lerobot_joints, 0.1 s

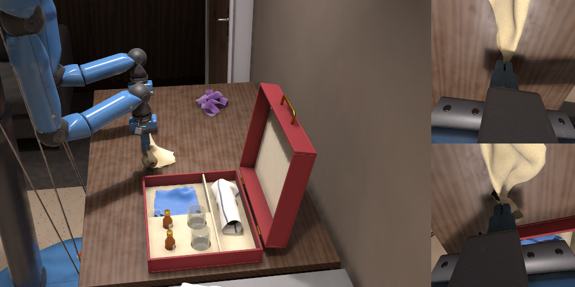R joints -32 -1 102 4 -94 -57, 389 -9 113, 6 11 -99, 100 -1 6, 2. L joints 11 -8 109 7 -99 -101, 390 252 114, 5 -11 -99, -100 1 -5, 1. Torso joints 813. Base. Camera 359 -1693 1172, 14 84 -53, 99 -16 1
{"right_j1.pos": -31.6, "right_j2.pos": -1.2, "right_j3.pos": 101.7, "right_j4.pos": 3.6, "right_j5.pos": -94.5, "right_j6.pos": -57.5, "right_grip.pos": 2, "left_j1.pos": 11.4, "left_j2.pos": -7.9, "left_j3.pos": 108.7, "left_j4.pos": 6.6, "left_j5.pos": -99.1, "left_j6.pos": -101.1, "left_grip.pos": 1, "t1.pos": 813.0, "forward.pos": 0.0, "left.pos": 0.0, "turn_left.pos": 0.0}

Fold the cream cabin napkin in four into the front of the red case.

{"right_j1.pos": -32.7, "right_j2.pos": -1.6, "right_j3.pos": 99.4, "right_j4.pos": 2.2, "right_j5.pos": -91.7, "right_j6.pos": -56.8, "right_grip.pos": 0, "left_j1.pos": 10.5, "left_j2.pos": -9.1, "left_j3.pos": 107.1, "left_j4.pos": 5.3, "left_j5.pos": -94.9, "left_j6.pos": -100.8, "left_grip.pos": 0, "t1.pos": 813.0, "forward.pos": 0.0, "left.pos": 0.0, "turn_left.pos": 0.0}
